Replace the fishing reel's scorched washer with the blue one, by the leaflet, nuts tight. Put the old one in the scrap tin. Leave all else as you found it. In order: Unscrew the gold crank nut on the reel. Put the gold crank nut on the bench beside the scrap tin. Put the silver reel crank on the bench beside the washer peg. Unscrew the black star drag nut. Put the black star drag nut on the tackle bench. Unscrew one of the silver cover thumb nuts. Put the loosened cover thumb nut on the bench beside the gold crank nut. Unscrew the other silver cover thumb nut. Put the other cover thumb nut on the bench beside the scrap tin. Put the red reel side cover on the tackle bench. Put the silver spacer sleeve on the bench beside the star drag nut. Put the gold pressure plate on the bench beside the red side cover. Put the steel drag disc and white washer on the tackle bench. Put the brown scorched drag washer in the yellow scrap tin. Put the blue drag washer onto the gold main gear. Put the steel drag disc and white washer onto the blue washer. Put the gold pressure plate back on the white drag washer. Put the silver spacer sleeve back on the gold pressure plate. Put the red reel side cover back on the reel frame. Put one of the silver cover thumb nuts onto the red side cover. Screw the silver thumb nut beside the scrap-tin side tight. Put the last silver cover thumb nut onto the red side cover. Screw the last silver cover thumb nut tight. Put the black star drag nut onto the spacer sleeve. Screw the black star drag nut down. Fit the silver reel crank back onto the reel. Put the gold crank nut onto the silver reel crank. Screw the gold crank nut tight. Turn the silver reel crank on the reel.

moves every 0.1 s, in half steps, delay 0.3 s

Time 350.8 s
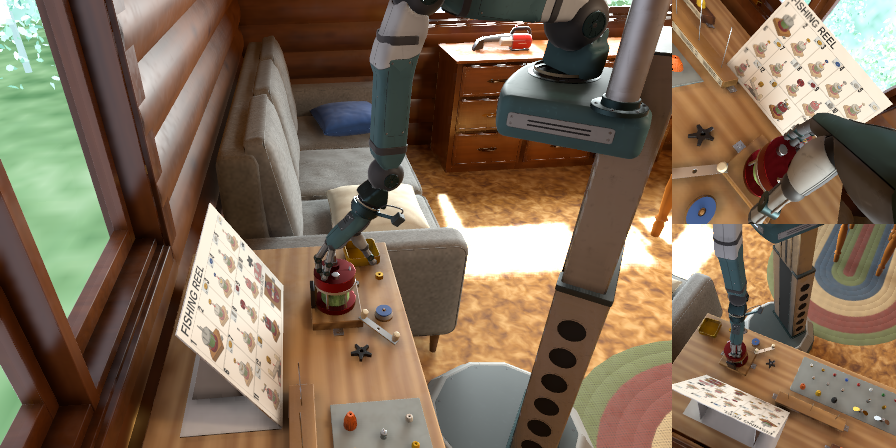C533 R502674476512599503404512473096t515488623i521605625m504605626e534531488

R459498499500502500500
hold
R499498498
hold
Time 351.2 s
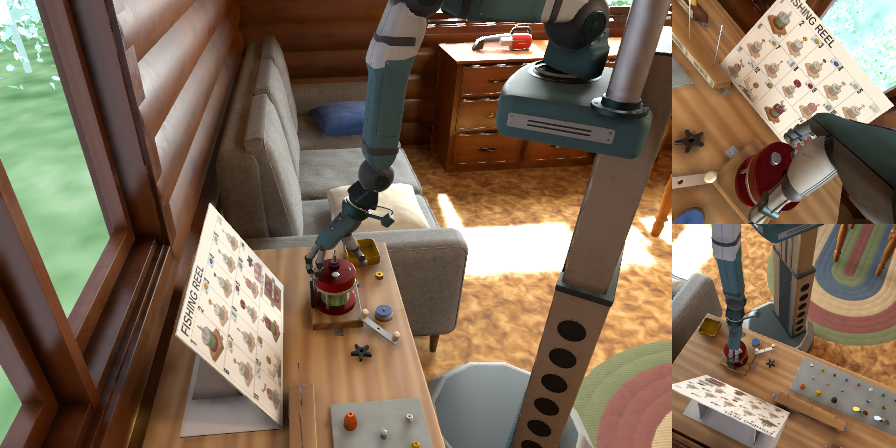C533 R496674475512599503404512474096t515488623i521605625m504606626e533532489

R498500504
R493500526500506500500
R491500550500512500500
R514500563500514500500
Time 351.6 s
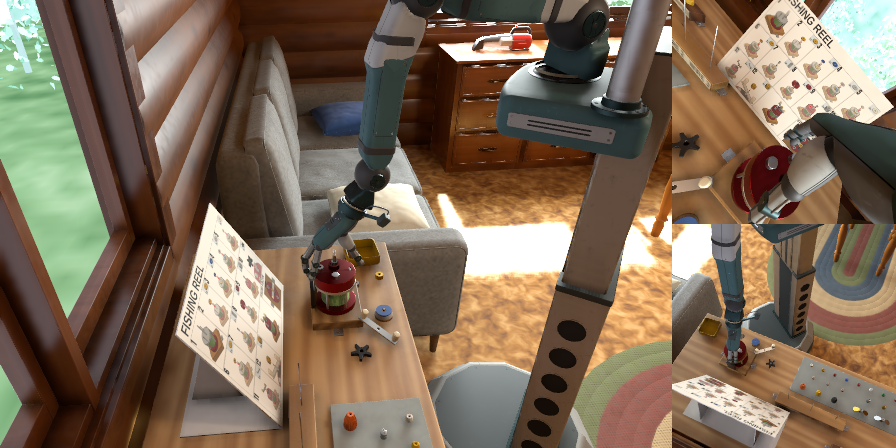C533 R495674475512599503404512475096t515488623i521605625m504606626e533532489

R537500557500512500500
R531500524500504500500
R509500488500496500500
R497500467500492500500
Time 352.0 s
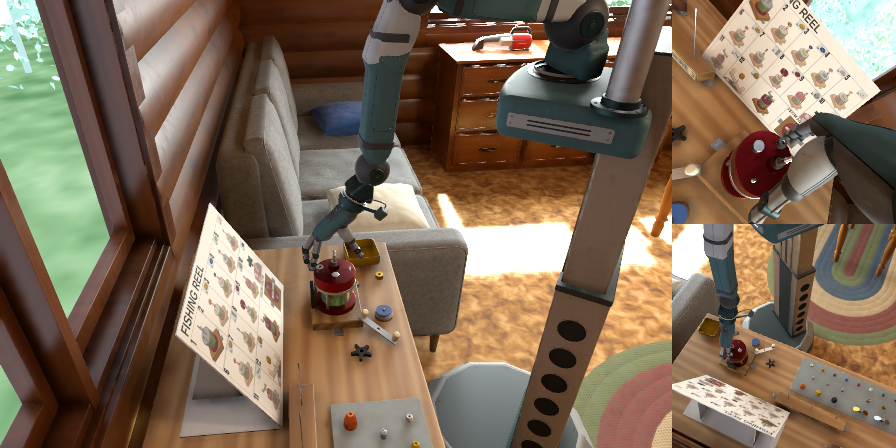C533 R496674485512599502402512482096t515488623i521605625m504606626e532532494

R501500459500490500500
R509500450500488500500i505503499
R510500444500486500500i509505499
R483500462501492502500i513505500m503500500
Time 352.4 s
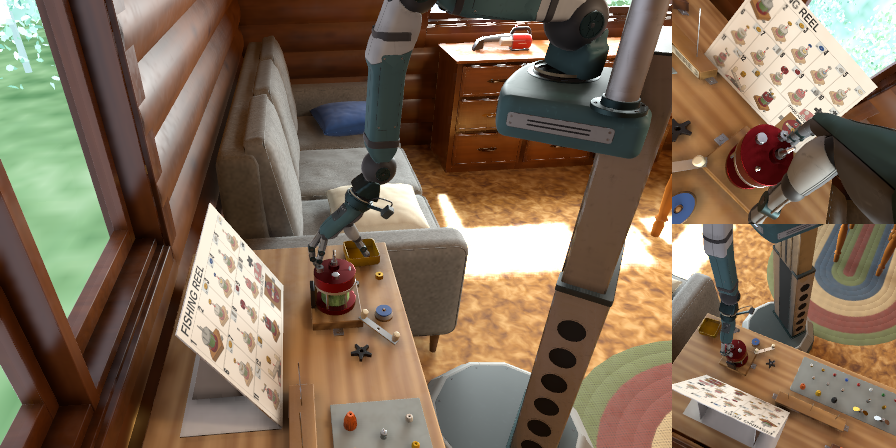C533 R498674484512599502403512481096t515488623i514603624m503606626e532531495

R460500481503498500500i514505500
R474502483i514505499m503500500
R502500493i502500500
R526498497i498500500
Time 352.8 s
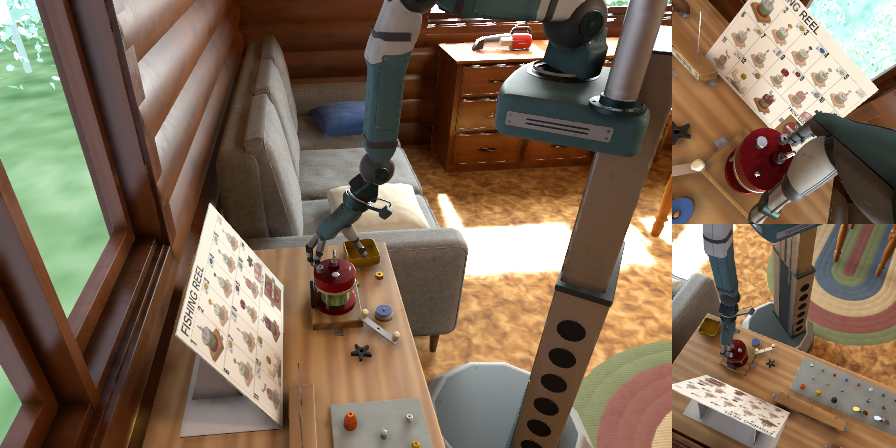C533 R496674483511599502403511481096t515488623i518606624m502606625e532531494

R533498497i497501500
R525500490500498500500
R513502490500496500500i499499500
R510502490i499499500
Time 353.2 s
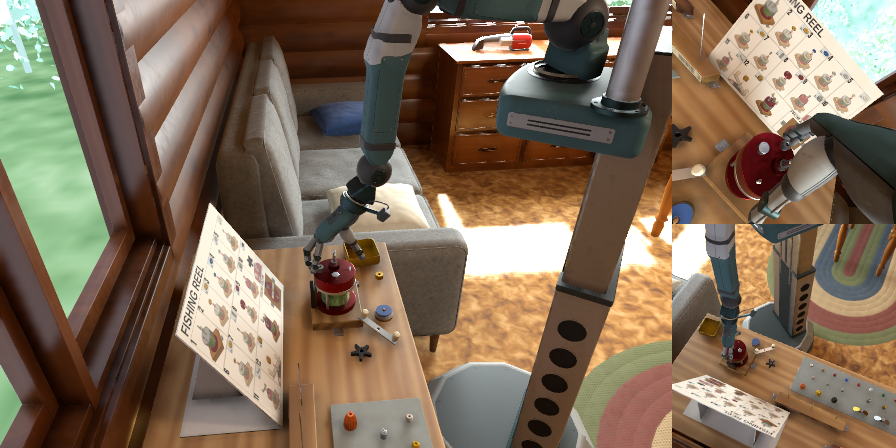C533 R497674481512599502403512479096t515488623i523606624m504606626e532532493

R515500486500496500500m503496501
R519500475500494500500m503494501
R517500466502492499500m505492501
R491502472m505488502
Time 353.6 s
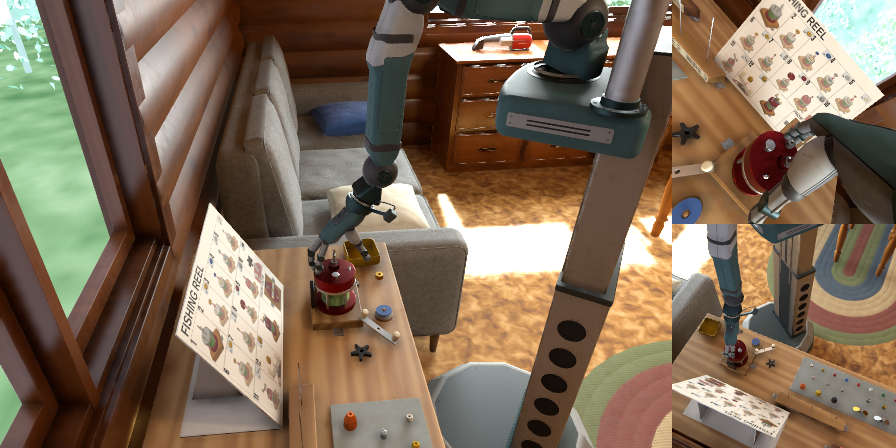C533 R499674480511599502403512478096t515488623i521606624m501611624e533531492

R461500490500500500500m502490501
R460500521500506500500m500500501
R484500541500510500500m499503500
R513498530m499504500
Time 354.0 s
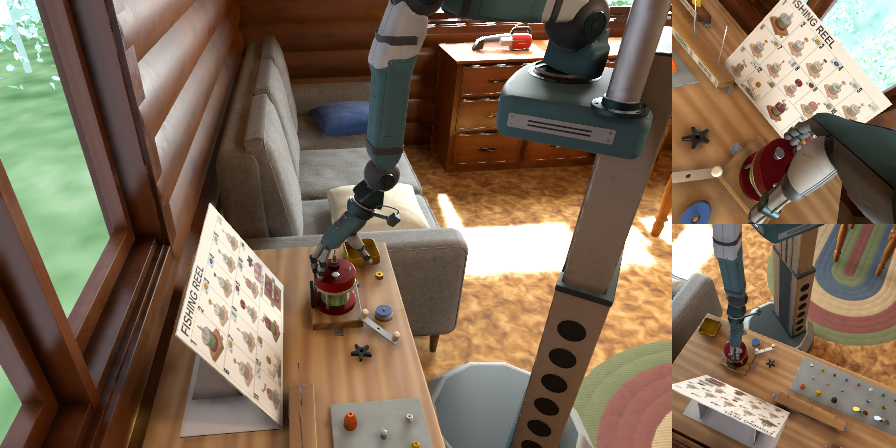C533 R499674476512599503404512474096t515488623i521605624m505604625e533531489

R529498508
R525500496500498500500
R512502493m500499500
R510500490500496500500
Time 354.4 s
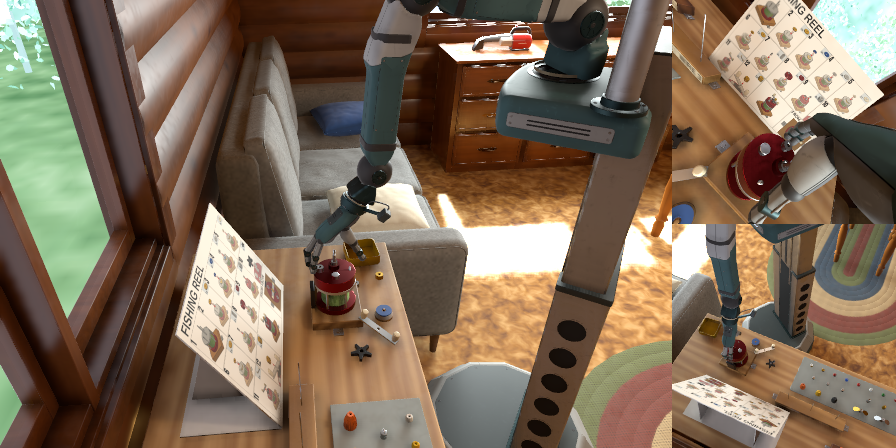C533 R497674481512599502403512479096t515488623i521605624m504606626e532532493

R513500487m502494501
R518500478502494499500m503493501
R517502469502492499500m504491501
R491500472m505488502
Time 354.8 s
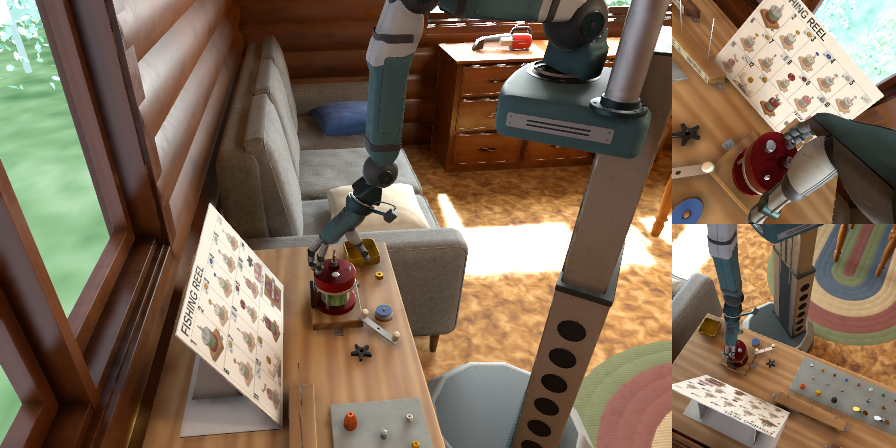C533 R499674480511599502403511478096t515488623i521606624m501612624e533531492

R463500488500500500500m503489502
R462500520500506500500m501499501
R486500541500510500500m500503500
R513500530m499504500
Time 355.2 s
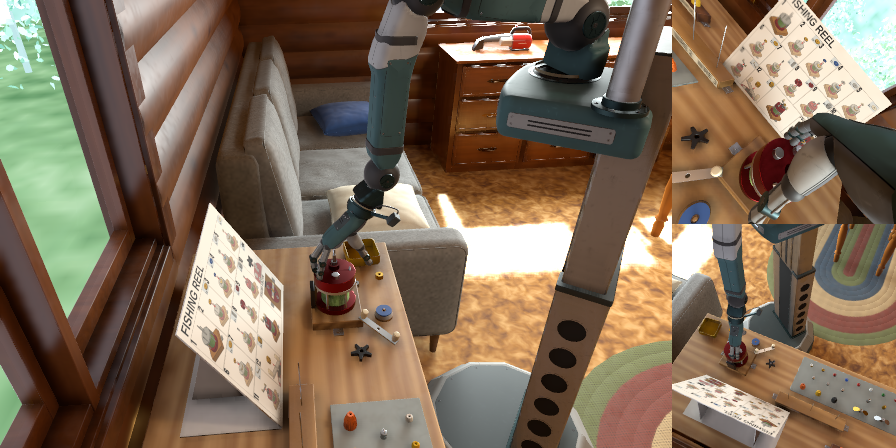C533 R499674476511599503404512474096t515488623i521606624m504603625e533531489

R527498509500500500500
R522500496
R512500493500498500500m500499500
R511500491500496500500
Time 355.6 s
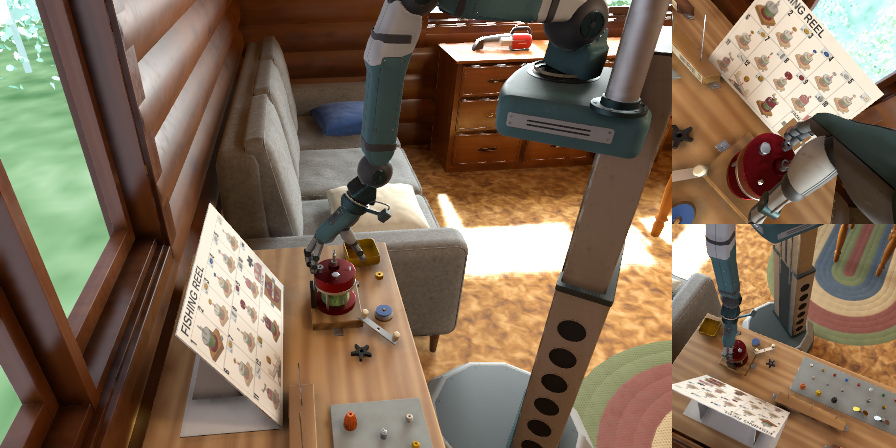C533 R496674481512599502403512479096t515488623i521606624m505605626e532532493

R515500486m502495500
R519500475500494500500m503493501
R517500469500492500500
R492500473m505488503
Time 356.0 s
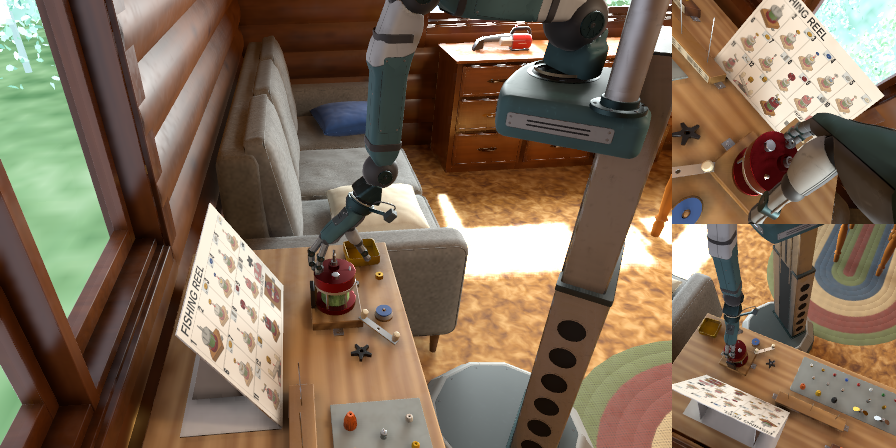C533 R499674480511599503403512477096t515488623i521606624m501612624e533531492

R461500490502500499500m502490502
R459500519499506498500m500499500
R484500541500510500500m499503499
R513500530
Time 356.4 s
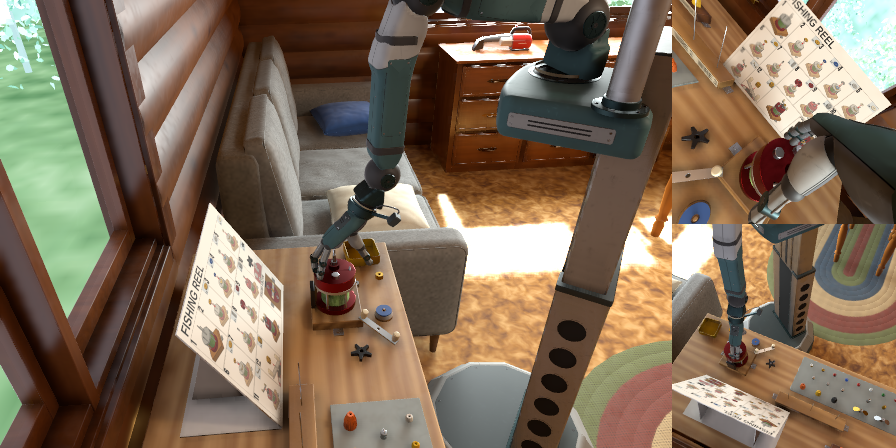C533 R499674476511599503404512474096t515488623i521606624m505604626e533531489

R529498508m499503500
R525498496500498500500
R512500493
R510502490500496500500m502496501
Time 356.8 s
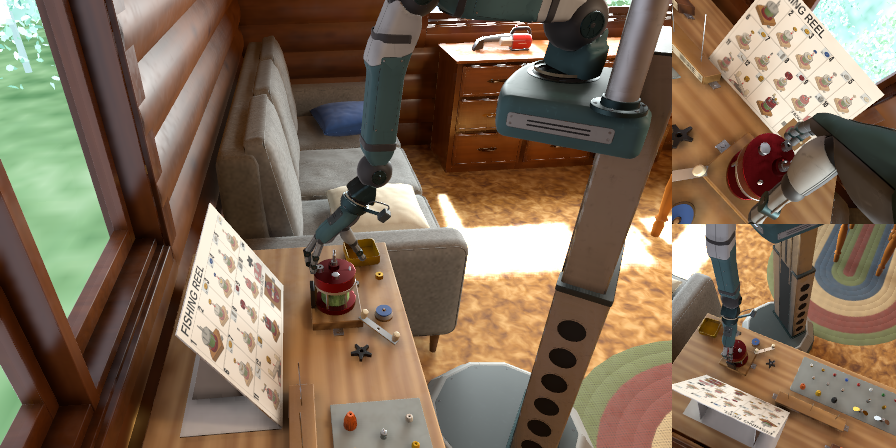C533 R497674481512599503403512479096t515488623i521606624m504605625e532532493

R513500487m503495501
R518500478502494499500m504493501
R517500469502492499500m505491501
R492502471m505488502
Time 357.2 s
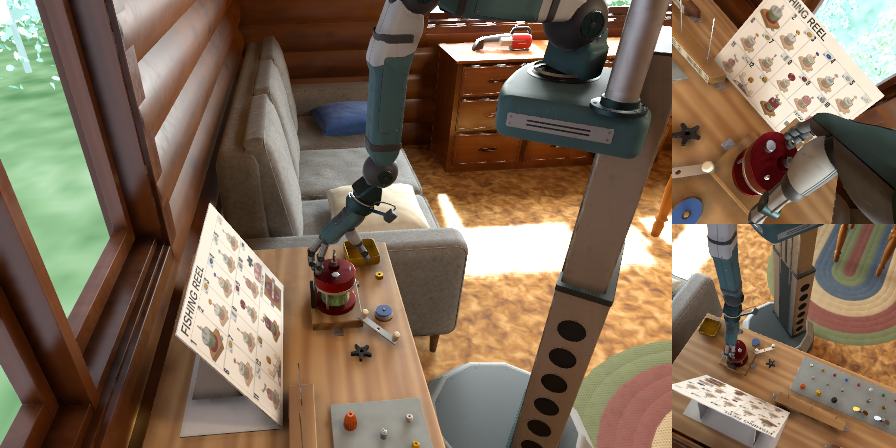C533 R499674480511599503403511477096t515488623i521606624m501612624e533531492

R462500484500498500500m502490502
R461500495m500500501
R482500499m499503500
Rm498504499
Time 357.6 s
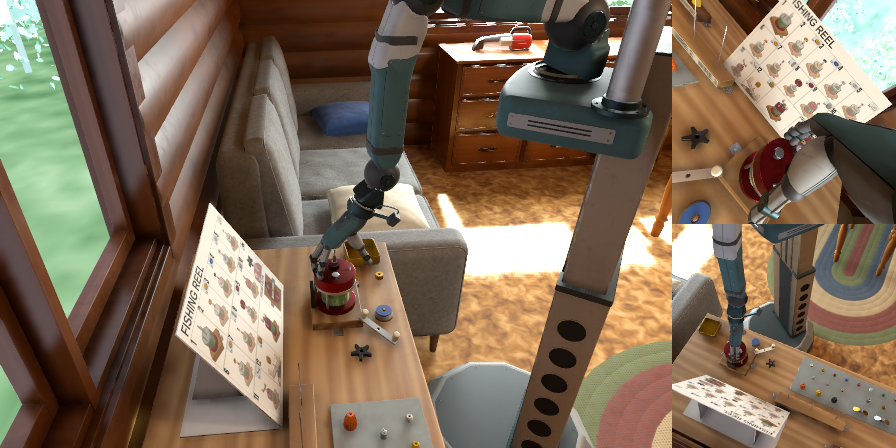C533 R499674475512599503404512474096t515488623i521606624m505603625e533531489

hold
hold
hold
R500500526500506500500
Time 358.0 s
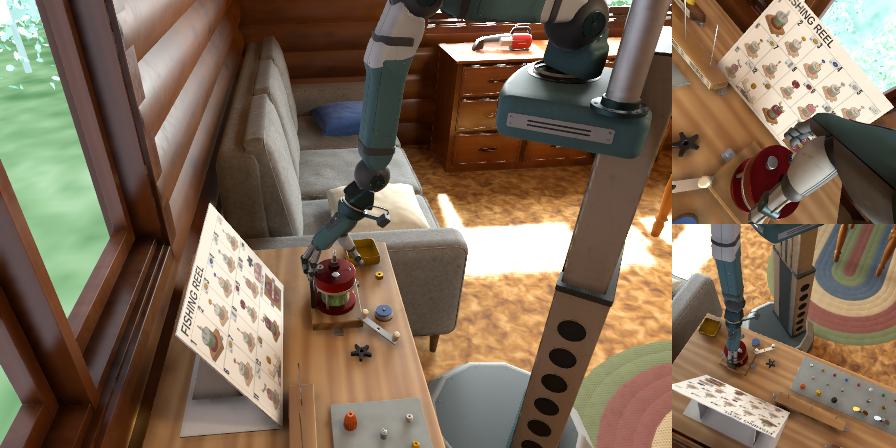C533 R495674475512599503404512474096t515488623i521606624m504606625e533532489

R503500543500512500500
R516500533
R527500512500500500500
R522500496
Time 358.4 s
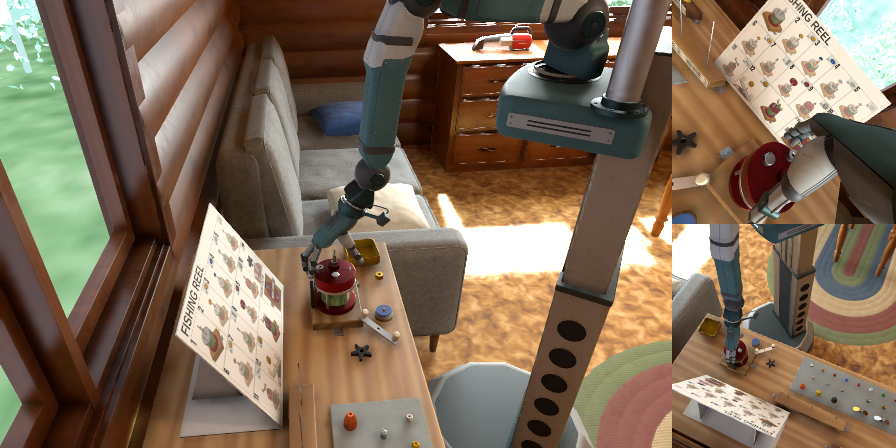C533 R495674478512599503403512477096t515488623i521606624m504606625e533532490

R514500492
R511500491500498500500m502497501
R513500487500496500500m503495501
R517500476502492499500m504493502
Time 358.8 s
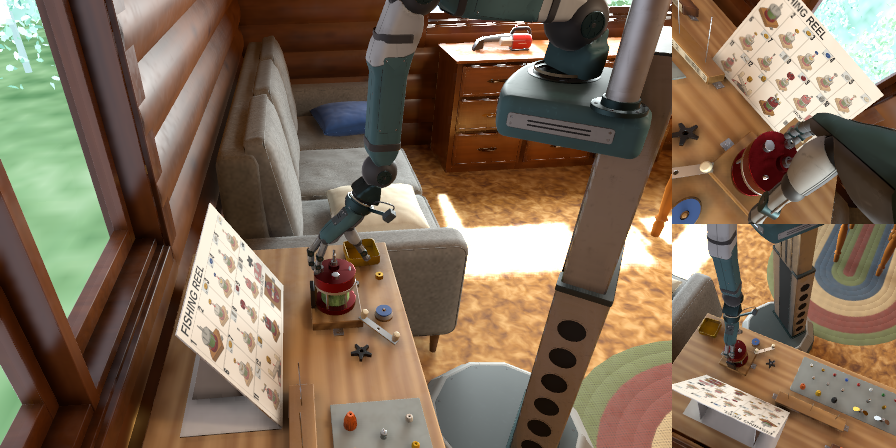C533 R499674480511599502403512478096t515488623i521606624m502610624e533531492

R517500469502492499500m505491502
R492500471m506488503
R462500487500500500500m502490502
R461500518500506500500m500499500
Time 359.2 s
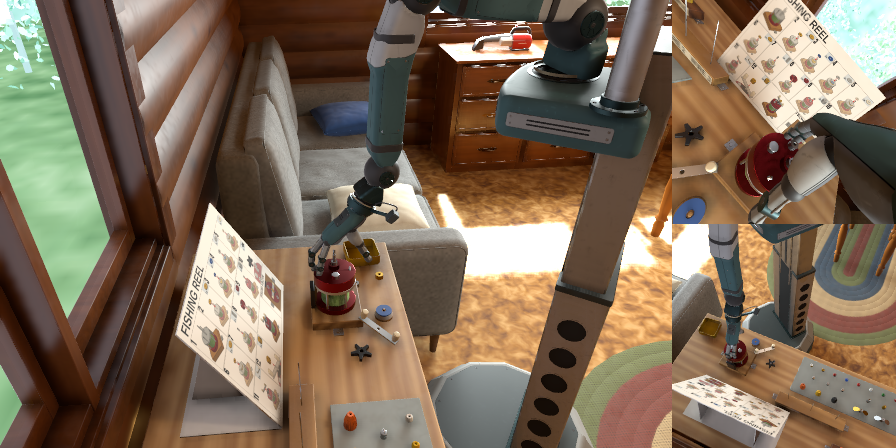C533 R500674478511599503404512476096t515488623i521606624m502614624e533531491

R485500542500510500500m499503499
R513500533m498504499
R527498509500500500500
R523500494
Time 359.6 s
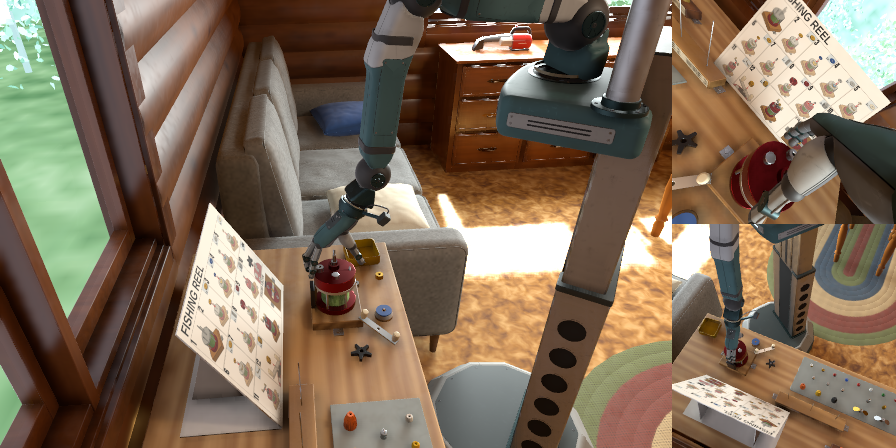C533 R495674478512599503403512477096t515488623i521606624m506603626e533532490

R512500493500498500500
R511500491500498500500m502497501
R515500486500496500500m503495501
R519500475500494500500
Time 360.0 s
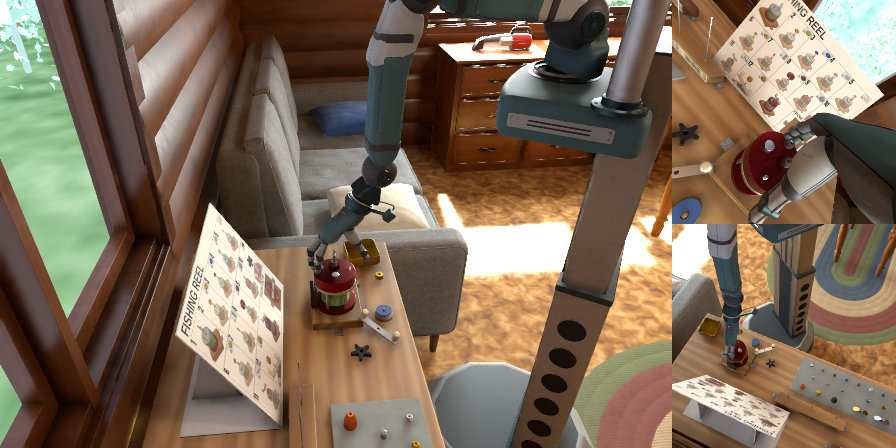C533 R499674481512599503403512478096t515488623i521606624m502610624e533531492

R517500469502492499500m505491502
R491500472m505488503
R460500485500498500500m502490502
R461500495m500499500
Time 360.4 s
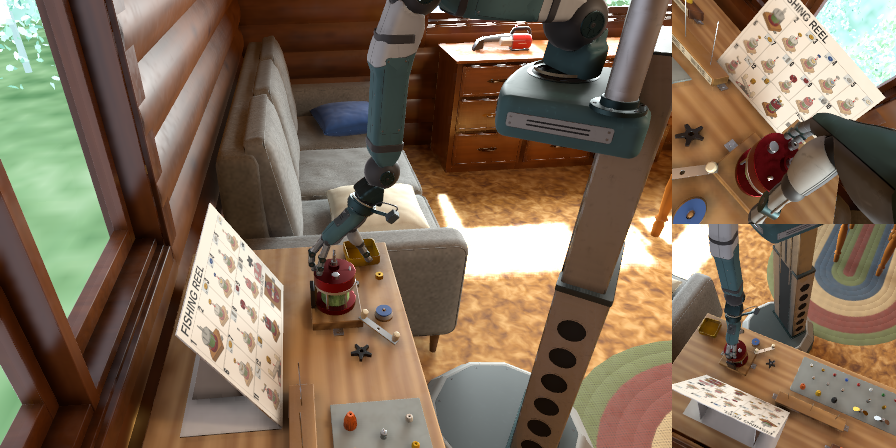C533 R500674478511599502404511476096t515488623i521606624m502614623e533531491

Rm499503499
R499500498500500500500
hold
R498498501t500505501i500492501m500494500
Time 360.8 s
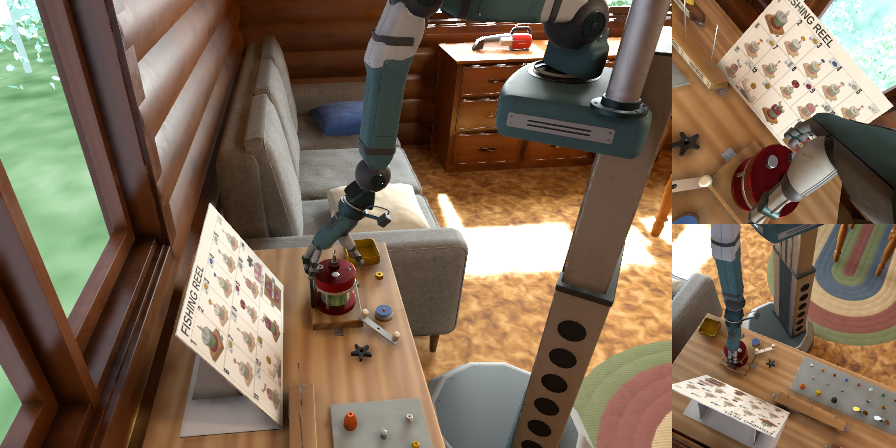C533 R495674475512599503404512475096t515488623i521606624m505603626e533532489

R491492515500504500500t500512501i500483501m500488500
R484486525500506500500t500515501i500485501m500488500
R485486520t500513500i500487500m500488500
R488488507500502500500t499512500i500487500m500488500
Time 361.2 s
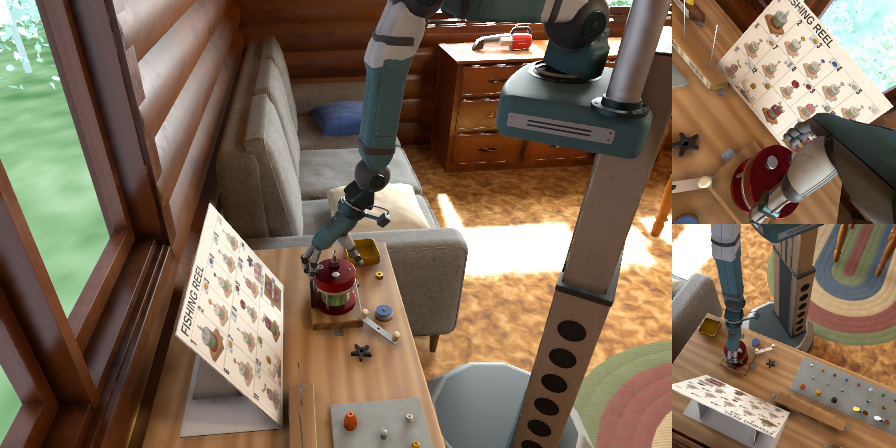C533 R495674476512599503404512475095t516491624i521600625m504602625e533532489

R490494500t499513500i500488500m500488500
R489496499t500512500i500488500m500488500
R490498500500500503500t500511500i500489500m500488500
R490500500t500510500i500495500m500488500
